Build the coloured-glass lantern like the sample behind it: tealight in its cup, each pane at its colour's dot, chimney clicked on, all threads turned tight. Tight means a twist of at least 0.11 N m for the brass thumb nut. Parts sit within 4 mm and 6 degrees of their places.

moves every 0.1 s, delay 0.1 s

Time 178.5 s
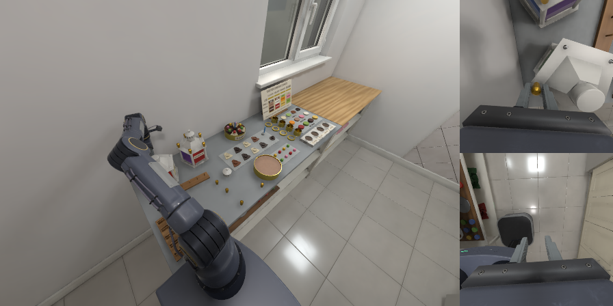C546 R612623228500600500567500426036e563539172 L388662404498600503549503413028e421587333 E547546

hold
hold
hold
L500499499500486500500
L500499499501470499500
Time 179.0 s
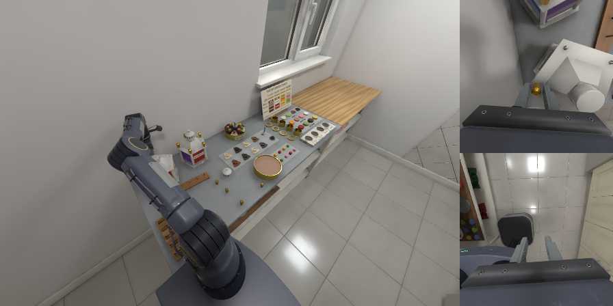C546 R612623228500600500567500426036e563539172 L388662404498600503550504414027e421587333 E547546

L501499499502455499500
L500498498502446499500
L500498498501441498500e503498502
L500499499501439498500
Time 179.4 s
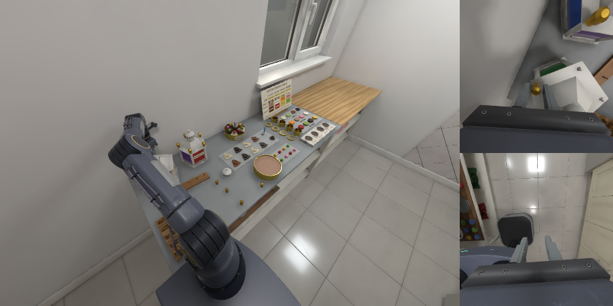C546 R612623228500600500567500426036e563539172 L388662404497600503593504463027e423585334 E547546

L501500499502440498500
L501499499502440499500
L500498499502439499500
L501498500502439498500e504499503
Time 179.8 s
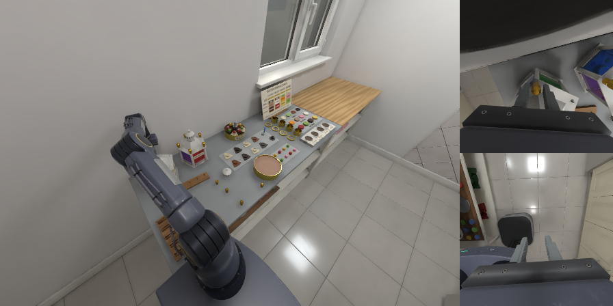C546 R612623228500600500567500426036e563539172 L388662404497600503589501546027e424584335 E547546

L501499499502440498500
L500499498502440498500
L500499499502440498500
L501499499502440498500
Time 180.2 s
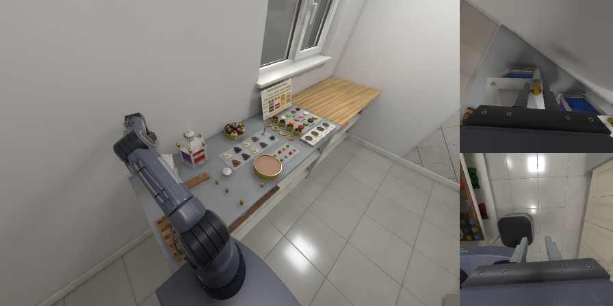C546 R612622228500600500567500426036e563539172 L388662404497600503525498597027e426583336 E547546

L501499499501440498500e504499503
L501499499501441499488
L500499499501450499500
L500499499501463499500
